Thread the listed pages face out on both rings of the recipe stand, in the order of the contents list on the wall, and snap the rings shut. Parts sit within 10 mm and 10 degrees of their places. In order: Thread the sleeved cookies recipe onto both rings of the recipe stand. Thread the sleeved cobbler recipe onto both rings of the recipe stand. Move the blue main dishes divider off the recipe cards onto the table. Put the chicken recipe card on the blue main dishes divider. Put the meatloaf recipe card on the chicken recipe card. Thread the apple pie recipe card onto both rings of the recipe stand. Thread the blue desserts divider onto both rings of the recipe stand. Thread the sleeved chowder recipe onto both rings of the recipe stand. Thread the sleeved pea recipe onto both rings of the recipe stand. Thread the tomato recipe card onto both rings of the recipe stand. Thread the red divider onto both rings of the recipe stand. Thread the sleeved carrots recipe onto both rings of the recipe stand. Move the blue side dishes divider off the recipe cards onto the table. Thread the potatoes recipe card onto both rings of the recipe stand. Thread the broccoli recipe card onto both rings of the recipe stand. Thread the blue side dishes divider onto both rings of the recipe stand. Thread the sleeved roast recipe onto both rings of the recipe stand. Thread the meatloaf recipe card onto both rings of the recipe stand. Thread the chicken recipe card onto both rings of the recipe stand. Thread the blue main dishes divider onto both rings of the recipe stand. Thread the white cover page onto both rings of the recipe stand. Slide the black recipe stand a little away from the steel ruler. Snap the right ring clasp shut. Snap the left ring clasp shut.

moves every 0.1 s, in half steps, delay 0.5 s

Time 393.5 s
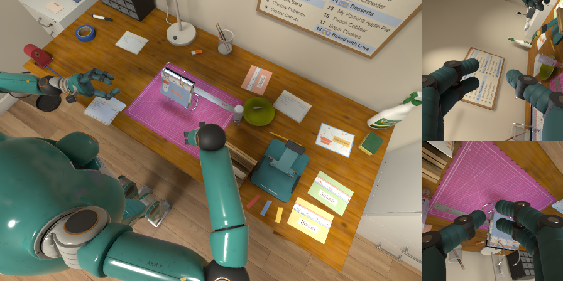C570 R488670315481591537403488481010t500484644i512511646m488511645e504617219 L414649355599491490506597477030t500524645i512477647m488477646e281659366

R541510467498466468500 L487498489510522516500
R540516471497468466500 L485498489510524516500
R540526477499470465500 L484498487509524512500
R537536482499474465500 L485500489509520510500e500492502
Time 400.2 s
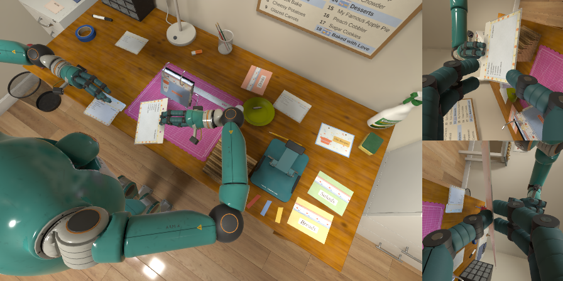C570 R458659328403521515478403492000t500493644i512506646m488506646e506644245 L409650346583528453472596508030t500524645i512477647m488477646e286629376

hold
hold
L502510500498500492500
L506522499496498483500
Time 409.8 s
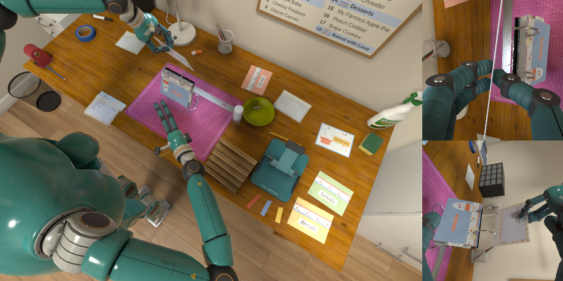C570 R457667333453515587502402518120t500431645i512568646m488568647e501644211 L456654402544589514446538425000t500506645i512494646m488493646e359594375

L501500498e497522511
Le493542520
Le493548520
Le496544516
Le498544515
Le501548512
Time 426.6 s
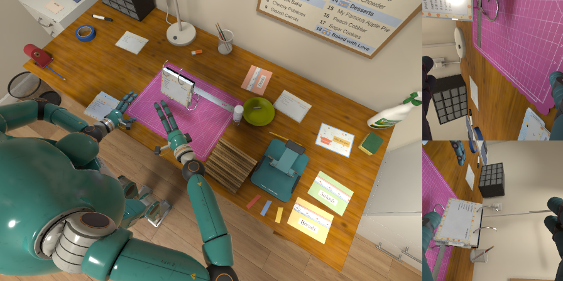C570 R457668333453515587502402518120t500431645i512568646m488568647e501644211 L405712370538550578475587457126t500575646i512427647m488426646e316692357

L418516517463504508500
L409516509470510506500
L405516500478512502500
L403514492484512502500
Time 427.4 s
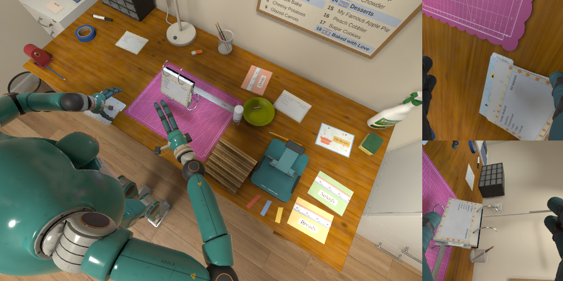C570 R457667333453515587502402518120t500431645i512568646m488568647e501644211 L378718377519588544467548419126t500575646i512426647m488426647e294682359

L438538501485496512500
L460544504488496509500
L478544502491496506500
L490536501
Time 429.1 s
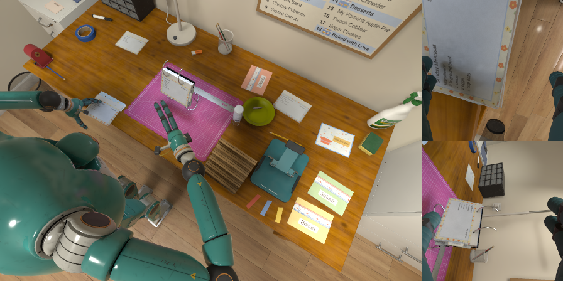C570 R457667333453515587502402518120t500431645i512568646m488568647e502644211 L342736375510597524460526412126t500575646i512426647m488426647e264663347

L464502520
L453502525
L448502530500502500500
L448504530
L446504530
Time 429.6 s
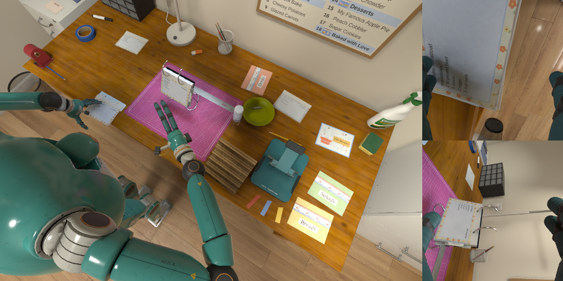C570 R457667333453515587502402518120t500431645i512568646m488568647e502644211 L342737375510597524461526412126t500575646i512426647m488426647e264664347

L445504529
L447502528
L448502530
L448502530
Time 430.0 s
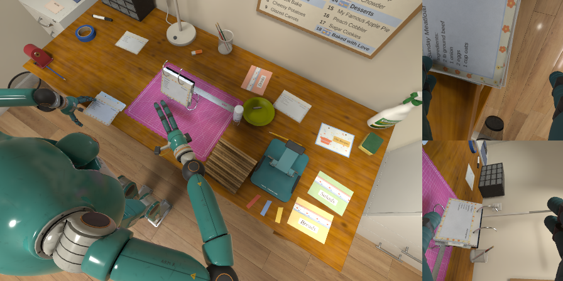C570 R457667333453515587502402518120t500431645i512568646m488568647e502644211 L333737380510597524460526412126t500575646i512426647m488426647e260655346

L447502528500502500500
L447502528
L448502530
L452504529
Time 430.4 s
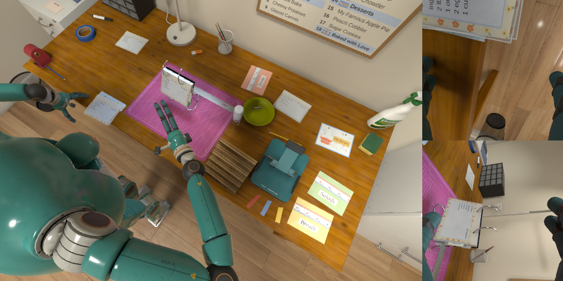C570 R457667333453515587502402518120t500431645i512568646m488568647e502644211 L321738387510597524460526412126t500575646i512426647m488426647e256645345

L460504523
L473494515
L487480505
L496464501
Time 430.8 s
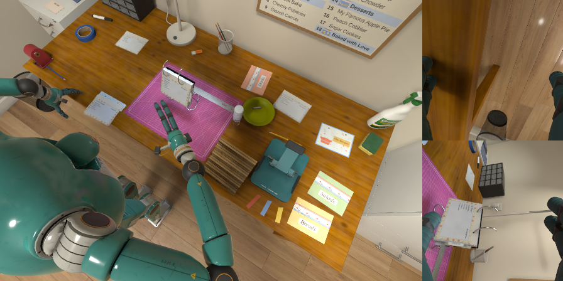C570 R457667333453515587502402518120t500431645i512568646m488568647e502644211 L310739393511597523459526412126t500575646i512426647m488426647e255637345

L500452500
L502458500
L501480498
hold
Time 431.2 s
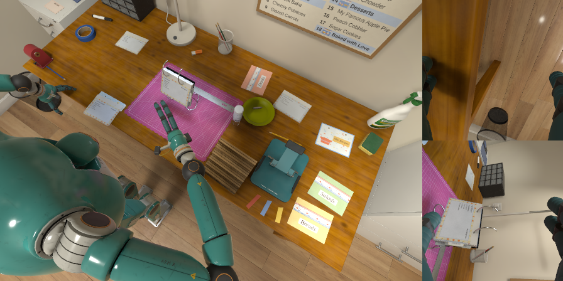C570 R457667333453515587502402518120t500431645i512568646m488568647e502644211 L301739398511597523459526412126t500575646i512426647m488426647e255632346

L500500500
hold
L507500496502500500500
L520504491503500497500
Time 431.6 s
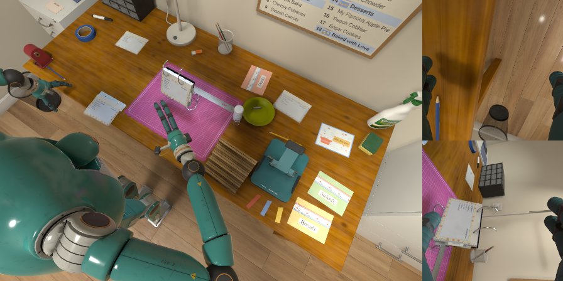C570 R457667333453515587502402518120t500431645i512568646m488568647e502644211 L301730398510597524459526413126t500575646i512426647m488426647e258619349

L540508479507502496500
L562512468513502495500
L582516458518502491500
L594516455520502489500
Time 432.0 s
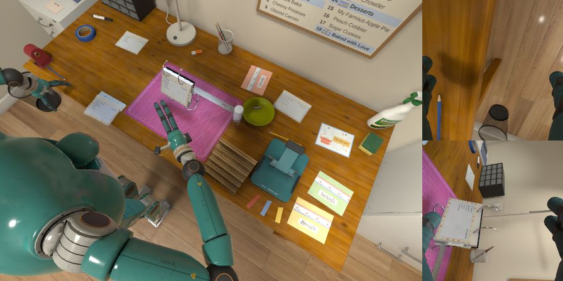C570 R457667333453515587502402518120t500431645i512568646m488568647e502644211 L301729398511597524459526413126t500575646i512426647m488426647e259618349

L598516454522502490500
L601518451522502490500
L596520455520500491500
L580522459514500492500
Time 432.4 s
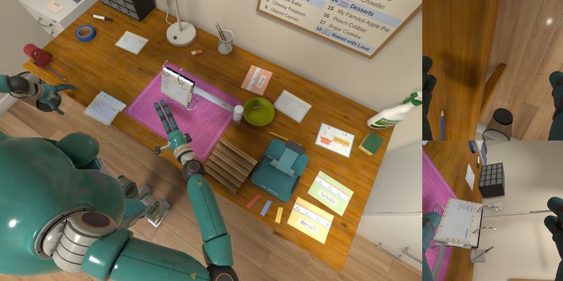C570 R457667333453515587502402518120t500431645i512568646m488568647e502644211 L312731393514594530459533415126t500575646i512426647m488426647e255626346

L561524466509502496500
L540520477
L522514488
L509508494
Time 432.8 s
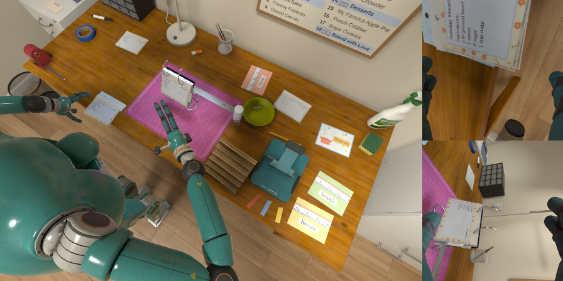C570 R457667333453515587502402518120t500431645i512568646m488568647e502644211 L333735383522587544462549422126t500575646i512426647m488426647e253654336

hold
hold
L498506500
L498514500500500498500
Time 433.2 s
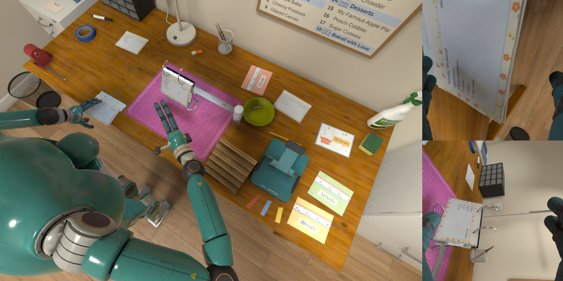C570 R457667333453515587502402518120t500431645i512568646m488568647e502644211 L344739376524584549463555425126t500575646i512426647m488426647e260672329

L498514499
hold
L500500500
hold
L497500503
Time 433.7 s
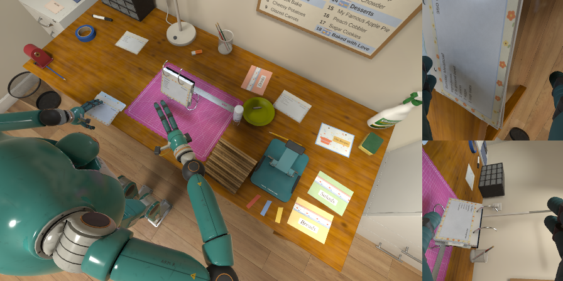C570 R457667333453515587502402518120t500431645i512568646m488568647e502644211 L345740376524584549463554425126t500575646i512426647m488426647e260674329

L487502507
L478504512
L471502516
L469502516
L469502516
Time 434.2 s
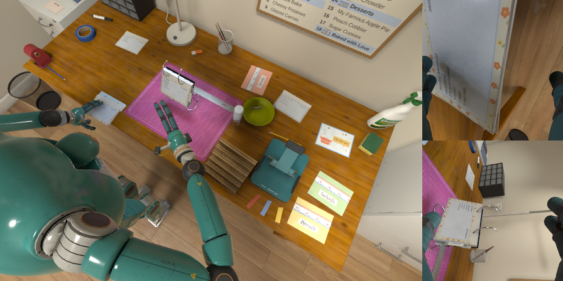C570 R457667333453515587502402518120t500431645i512568646m488568647e502644211 L345742376525584549463555425126t500575646i512426647m488426647e260674328

L473502515
L476502512
L484502508
hold
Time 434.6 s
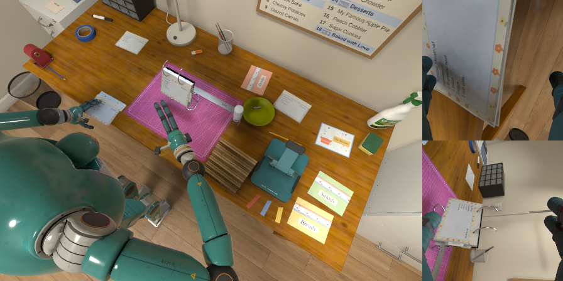C570 R457667333453515587502402518120t500431645i512568646m488568647e502644211 L341743378525584549463555425126t500575646i512426647m488426647e258671328

hold
hold
L500496500
L502492500
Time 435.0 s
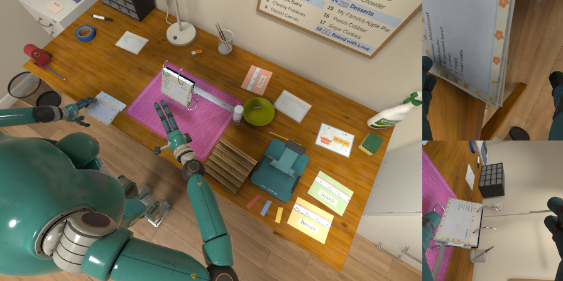C570 R457667333453515587502402518120t500431645i512568646m488568647e502644211 L335743381525584549463555425126t500575646i512426647m488426647e255666328

L513492493
L523496486
L532500481
L536504480
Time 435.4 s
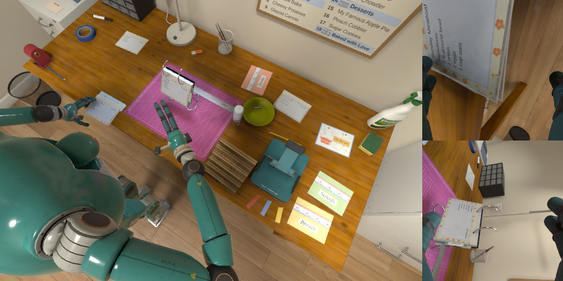C570 R457667333453515587502402518120t500431645i512568646m488568647e502644211 L334743382525584549463555425126t500575646i512426647m488426647e255665328

L529508484
L514510490
L503508497
hold
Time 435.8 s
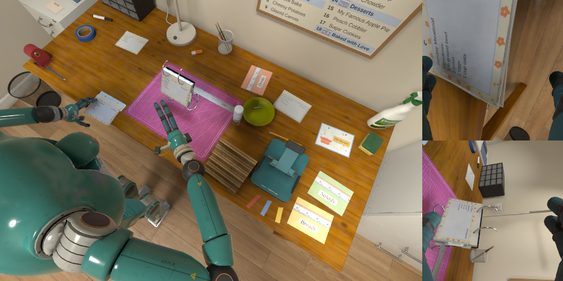C570 R457667333453515587502402518120t500431645i512568646m488568647e502644211 L337742380525584549463555425126t500575646i512426647m488426647e256667328

hold
hold
hold
L500502500
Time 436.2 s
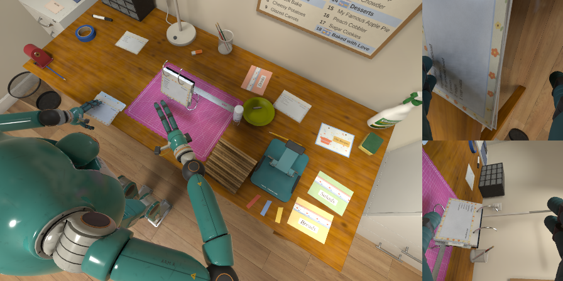C570 R457667333453515587502402518120t500431645i512568646m488568647e502644211 L342744377525584549463555425126t500575646i512426647m488426647e259673327

L500504500
hold
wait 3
L500502500
L502504500
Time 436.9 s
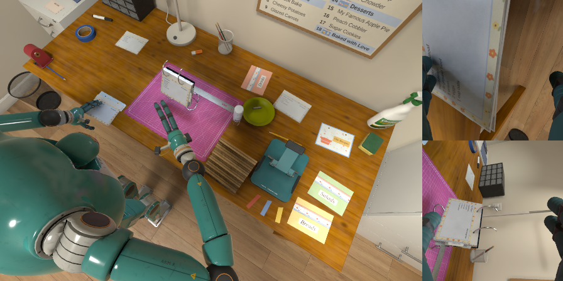C570 R457667333453515587502402518120t500431645i512568646m488568647e502644211 L342744377525584549463555425126t500575646i512426647m488426647e259673327

hold
L500502500
hold
Li500502500m500502501
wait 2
L493502504i500502501m500503501
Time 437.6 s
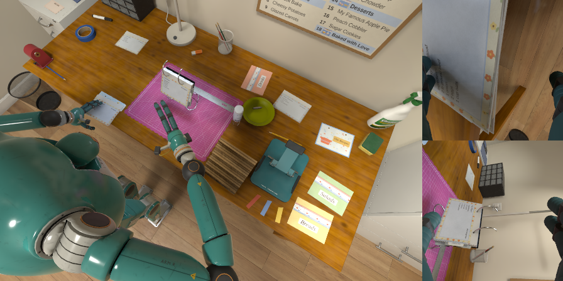C570 R457667333453515587502402518120t500431645i512568646m488568647e502644211 L342744377525584549463555425126t500575646i512425646m488425646e259674326

L478502512499500502500
L466504519
L457504524m500503501
L451504527498500500500i500503501
L449504528m500504502
L449504528i500504502
L449504528498500500500m500505502
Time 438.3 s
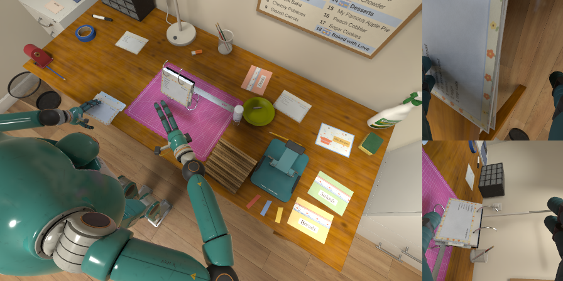C570 R457667333453515587502402518120t500431645i512568646m488568647e502644211 L339744379524584549462555425126t500575646i512425646m488425646e259672327

L449504528
L449504528i500505502
L449506528
L450504529498502500500
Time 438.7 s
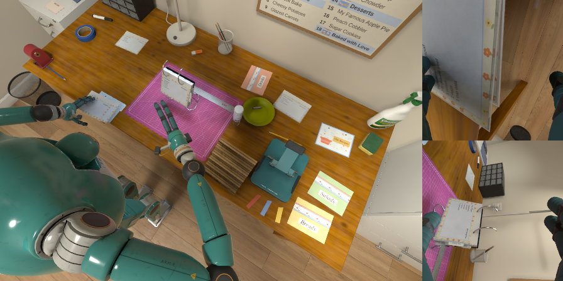C570 R457667333453515587502402518120t500431645i512568646m488568647e502644211 L329745384525584549462555425126t500575646i512425646m488425646e254664328

L449504528
L449504528
L453504525i500505502
L460504521
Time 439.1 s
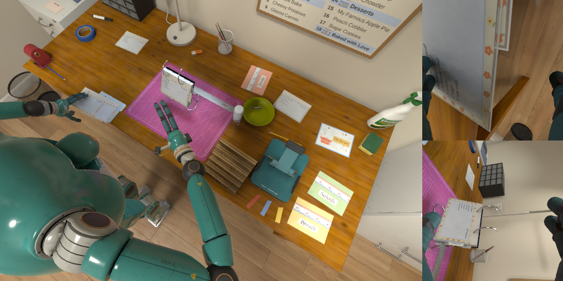C570 R457667333453515587502402518120t500431645i512568646m488568647e502644211 L319745390525584549462555425126t500575646i512425646m488426647e251656329

L471496516
L485484506
L494472501m500504501
L500460500i500499500m500499500
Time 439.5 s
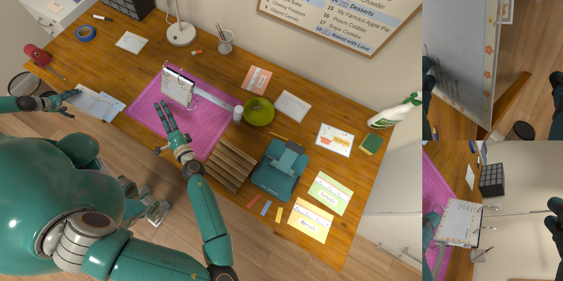C570 R457667333453515587502402518120t500431645i512568646m488568647e502644211 L309745396526584548461555426126t500575646i512425646m488426646e250648331

L502466500i500497499m500497499
L502484500
Li500498499m500498499
hold
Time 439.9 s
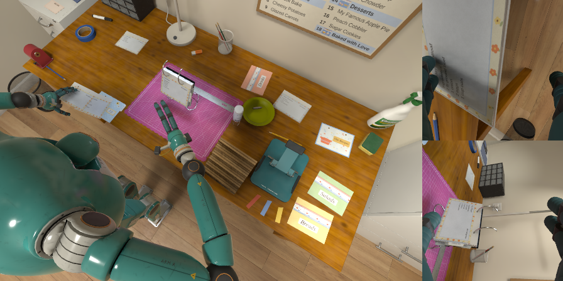C570 R457667333453515587502402518120t500431645i512568646m488568647e502644211 L304743398526584548461554425126t500575646i512429648m488429648e250643333

hold
R496500516500508498500 L498496499t500495500i500504500m500505500
R491498535498518499500 L497494495504502499500
R483496564498528500500 L494490493505502497500i500504500m500505500
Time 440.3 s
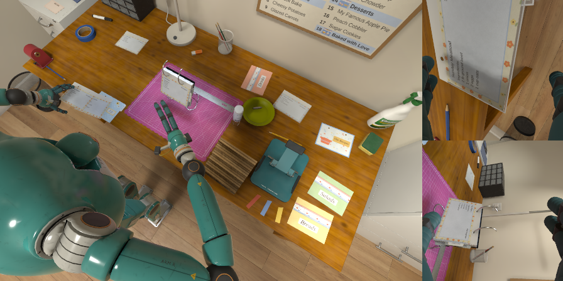C570 R457667333453515587502402518120t500431645i512568646m488568647e502644211 L304737399525584548461554425126t500575646i512427647m488426647e249636334

R477496588500538502500 L493488489505502497500t500497499i500503499m500504499
R473494610500546502500 L495486487509502494500t500497500i500503500m500504500
R472494623496552501500 L494486485512504491500t500497500i500504500m500505500
R468494626491554496500 L490488484515506488500t500497500i500504500m500505500
R464496619486554493500 L492490486519506487500t500497500m500505500
